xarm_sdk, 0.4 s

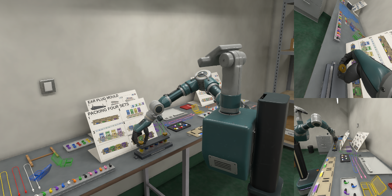R 545 -44 84, 1 0 -100, 57 82 0, 22, tips 15 28 124, 24 64 125, 7 65 125, -10 42 56, -22 42 51. Base. Camera -186 806 668, 60 -75 -27, -79 -61 -5
arm.set_servo_cartesian([545.3, -43.9, 83.7, 179.8, 0.6, 145.2])
arm.set_gripper_position(194)
arm.move_thumb(15.1, 27.8, 123.8)
arm.move_index(23.9, 64.0, 125.1)
arm.move_middle(6.7, 65.4, 125.1)
arm.move_ring(-10.0, 41.8, 56.5)
arm.move_little(-21.7, 41.5, 51.0)
base.move(0.0, 0.0, 0.0)

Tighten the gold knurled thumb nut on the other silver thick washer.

arm.set_servo_cartesian([546.0, -43.7, 83.2, 179.7, 0.3, 118.1])
arm.set_gripper_position(65)
arm.move_thumb(16.1, 39.7, 120.9)
arm.move_index(22.9, 58.5, 123.6)
arm.move_middle(5.7, 58.8, 123.0)
arm.move_ring(-10.0, 43.0, 55.8)
arm.move_little(-21.4, 41.5, 50.9)
